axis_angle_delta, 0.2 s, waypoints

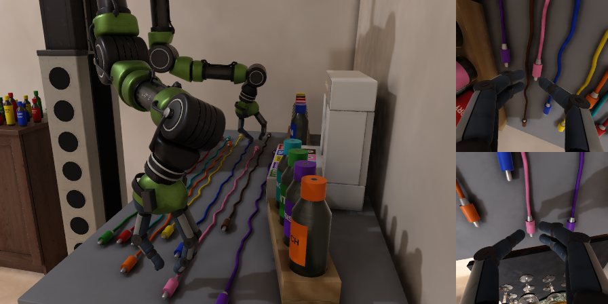R 321 -573 55, 12 -11 -99, 99 -10 13, 22, tips 0 -20 145, 12 19 146, -12 19 146. L 416 258 59, 30 7 -95, -95 11 -29, 22, tips 0 20 145, 12 -19 146, -12 -19 146. Base. Camera 483 -1061 396, -13 95 -29, 99 13 0

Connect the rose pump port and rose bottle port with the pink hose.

right position: 0.0 -0.4 -0.1; rotation: -0.12 0.99 -0.02 0.5; gripper: 2.2; thumb: 0.0 0.0 0.0; index: 0.0 0.0 0.0; middle: 0.0 0.0 0.0
left position: 0.1 -0.4 -0.2; rotation: -0.41 -0.87 -0.27 0.9; gripper: 2.2; thumb: 0.0 0.0 0.0; index: 0.0 0.0 0.0; middle: 0.0 0.0 0.0
base: -0.1 0.0 0.0
